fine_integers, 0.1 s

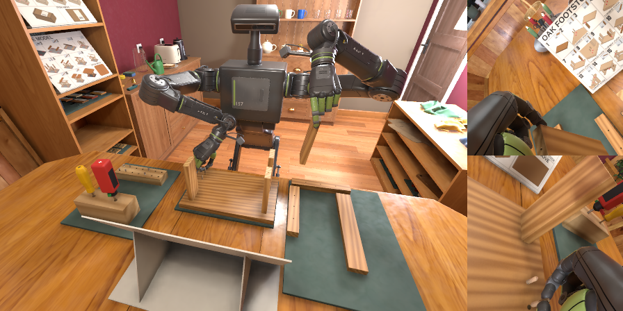R 361 -137 826, 1 -20 -98, 87 -48 10, 0, tips 18 37 107, 19 53 107, 7 45 65, -10 42 58, -22 41 53. L 427 247 1130, -1 14 -99, -100 0 1, 37, tips 14 -10 125, 15 -82 125, 6 -44 67, -10 -41 59, -22 -41 53. Base. Camera 1055 164 1397, -81 -20 -56, -24 97 0
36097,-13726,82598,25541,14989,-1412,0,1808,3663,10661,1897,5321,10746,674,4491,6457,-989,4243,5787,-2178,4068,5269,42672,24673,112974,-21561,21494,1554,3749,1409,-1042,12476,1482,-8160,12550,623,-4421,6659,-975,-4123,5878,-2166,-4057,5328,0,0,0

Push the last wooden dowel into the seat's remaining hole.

36017,-13535,82215,25534,14984,-1418,0,1866,4044,10517,1998,5013,10627,673,4495,6452,-1068,4243,5703,-2155,4069,5263,42665,24677,113008,-21561,21517,1527,2224,1409,-1641,12464,1515,-7599,12529,624,-4422,6650,-981,-4136,5867,-2142,-4058,5317,-11,-3,-2
